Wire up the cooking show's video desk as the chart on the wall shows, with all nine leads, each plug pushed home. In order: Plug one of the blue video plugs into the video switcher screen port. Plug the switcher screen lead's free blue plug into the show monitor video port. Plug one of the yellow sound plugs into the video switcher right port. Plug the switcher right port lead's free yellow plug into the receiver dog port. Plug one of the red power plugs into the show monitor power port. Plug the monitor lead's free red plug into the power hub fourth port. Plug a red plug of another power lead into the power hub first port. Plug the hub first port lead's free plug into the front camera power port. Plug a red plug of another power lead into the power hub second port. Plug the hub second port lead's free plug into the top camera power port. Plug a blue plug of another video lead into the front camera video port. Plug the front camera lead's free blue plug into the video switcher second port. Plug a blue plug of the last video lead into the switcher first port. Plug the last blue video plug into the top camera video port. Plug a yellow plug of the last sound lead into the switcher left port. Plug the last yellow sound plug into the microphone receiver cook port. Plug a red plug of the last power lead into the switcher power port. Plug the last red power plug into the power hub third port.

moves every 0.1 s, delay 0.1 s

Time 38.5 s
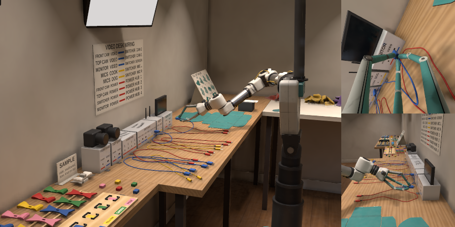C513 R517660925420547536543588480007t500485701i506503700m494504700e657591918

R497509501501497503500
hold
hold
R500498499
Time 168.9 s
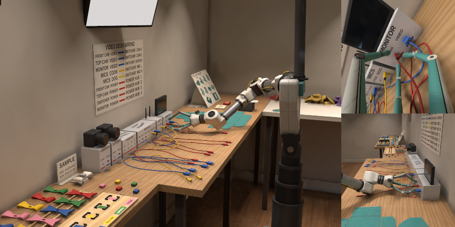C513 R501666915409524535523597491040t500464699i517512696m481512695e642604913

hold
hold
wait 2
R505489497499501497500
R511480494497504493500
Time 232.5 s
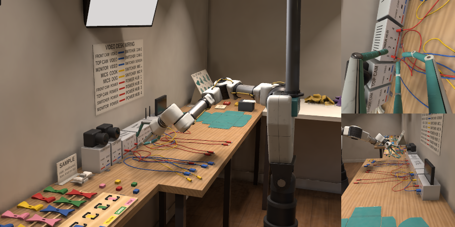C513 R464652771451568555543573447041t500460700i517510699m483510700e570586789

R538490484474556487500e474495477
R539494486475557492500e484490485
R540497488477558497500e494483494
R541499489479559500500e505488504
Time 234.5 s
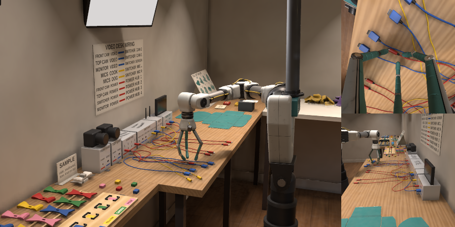C513 R522668753502600498409503542041t500460700i517510699m483510700e597589803

hold
R500503497
R499506495501500500500
R499508495
R499508497
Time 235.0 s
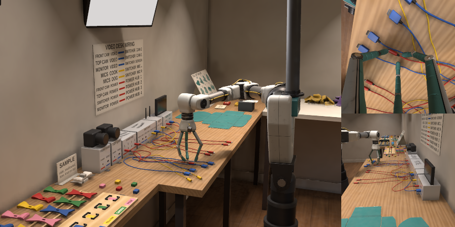C513 R521669753502600499409503542041t500460700i517510699m483510700e597590803

R501506498
R502504498
R502503498
R502502498
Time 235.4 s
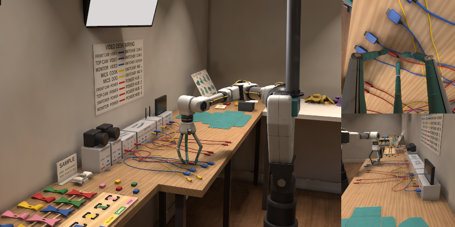C513 R521671752502600499409502542041t500460700i517510699m483510700e596591803

Rt500501500
Rt500501499
R501500499t500502499
hold
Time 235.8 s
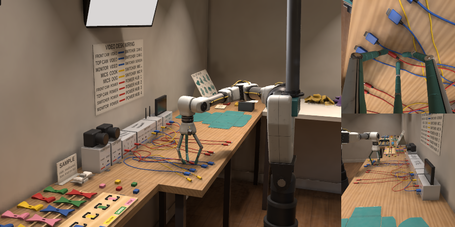C513 R522672752502600499409503542040t500460699i517510699m483510700e596591803

hold
Rt500501501
Rt500500501
R500500499t500500502
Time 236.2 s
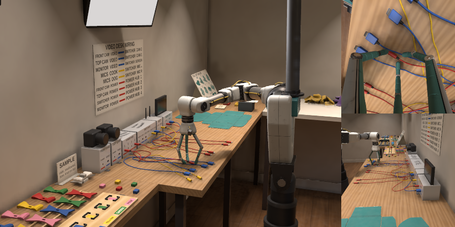C513 R522672752502600499409503542040t500460699i517510699m483510700e597592803

Rt500500501
R500501499
Rt500502499
Rt500502498
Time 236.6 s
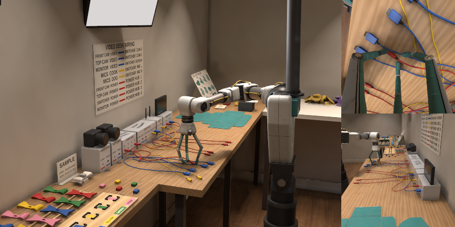C513 R522672752503600499410503542041t500459701i517510699m483510700e597592803

hold
Rt500502499
hold
hold
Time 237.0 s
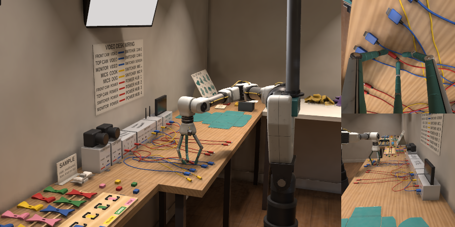C513 R522672752502600499409503542040t500460699i517510699m483510700e597592803

Rt500500502
Ri496498501m504498501
Rt500499502
Ri496497501m505497500
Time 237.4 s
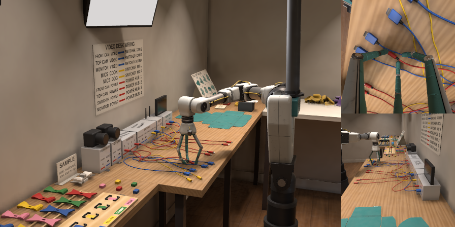C513 R522672752502600499409503542038t500460700i516509700m485509700e597592803

Rt500500499i495497500m507496499
Rt500500498i494496500m507496499
Rt500499498i494496499
Rt500500498i494496499
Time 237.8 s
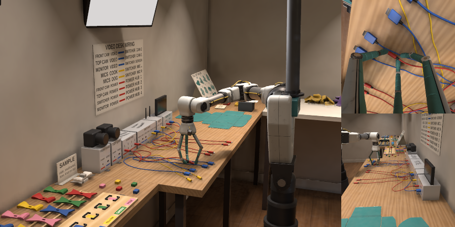C513 R522672752502600499409502542029t500459699i511507701m493504700e597592803

Rt500501499i495497499
Rt500502501m501500500
Rt500503502
Rt500503502
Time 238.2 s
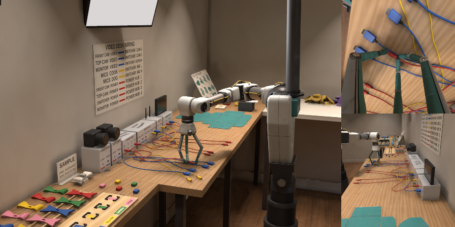C513 R522672752502600499409502542024t500460699i507504700m494504700e597592803

Rt500502502
Rt500500501
Rt500498500
R500499499499499499500t500497499
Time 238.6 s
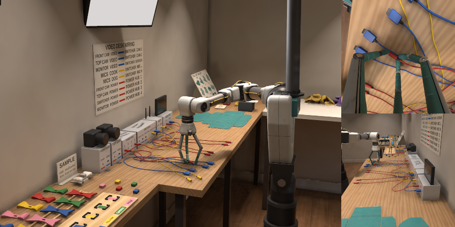C513 R522672752502600499410503542023t500461701i506504700m494504700e597592803

R498499500496498490500t500497498
R496499501491497480500t500497498
R494500501487496469500t500500499
R494500501484495463500t500502501
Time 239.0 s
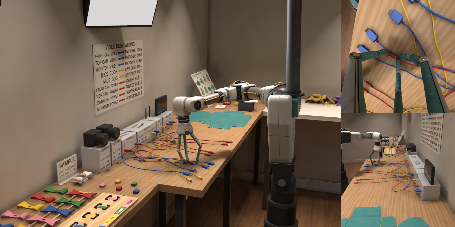C513 R522672753515599494410516540025t500457699i506504700m494504700e593591801

R496501499484495461500
R498502498485497464500e439506461
R499501497489499475500
hold
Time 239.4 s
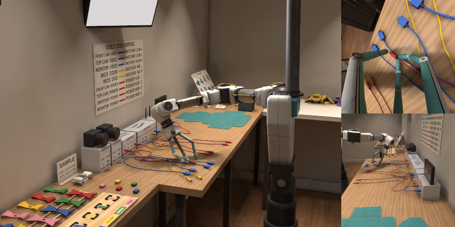C513 R523672752554581479424558530023t500460700i505503699m494504700e573594791

hold
hold
R501498499
hold
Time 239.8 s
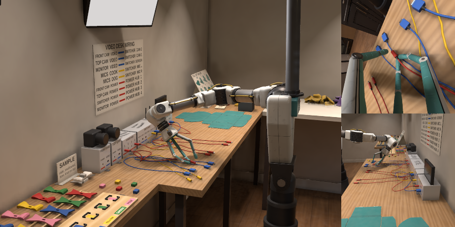C513 R523672752560577476429564528023t500460700i506504699m494504700e568594787

Rt500506501
hold
Rt500506501
Rt500507500
